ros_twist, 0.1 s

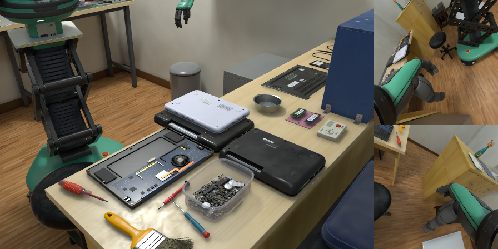R 439 -417 183, 1 1 -100, 97 -25 1, 96, tips 15 -12 123, 21 106 124, 4 106 125, -13 107 122, -28 104 102. L 84 654 141, 2 1 -100, -50 86 0, 59, tips 15 -10 124, 24 -84 125, 6 -84 125, -10 -40 67, -22 -39 60. Base. Camera 1593 -260 584, -73 45 -51, 53 85 -2

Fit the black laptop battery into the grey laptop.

right_twist: {linear: {x: 0.000, y: 0.000, z: 0.000}, angular: {x: 0.00, y: 0.00, z: 0.00}}
right_gripper: {position: 0.096}
right_thumb: {thumb_x: 0.000, thumb_y: 0.000, thumb_z: 0.000}
right_index: {index_x: 0.000, index_y: 0.000, index_z: 0.000}
right_middle: {middle_x: 0.000, middle_y: 0.000, middle_z: 0.000}
right_ring: {ring_x: 0.000, ring_y: 0.000, ring_z: 0.000}
right_little: {little_x: 0.000, little_y: 0.000, little_z: 0.000}
left_twist: {linear: {x: 0.000, y: 0.000, z: 0.000}, angular: {x: 0.00, y: 0.00, z: 0.00}}
left_gripper: {position: 0.059}
left_thumb: {thumb_x: 0.000, thumb_y: 0.000, thumb_z: 0.000}
left_index: {index_x: 0.000, index_y: 0.000, index_z: 0.000}
left_middle: {middle_x: 0.000, middle_y: 0.000, middle_z: 0.000}
left_ring: {ring_x: 0.000, ring_y: 0.000, ring_z: 0.000}
left_little: {little_x: 0.000, little_y: 0.000, little_z: 0.000}
cmd_vel: {linear: {x: 0.013, y: 0.149}, angular: {z: -0.07}}
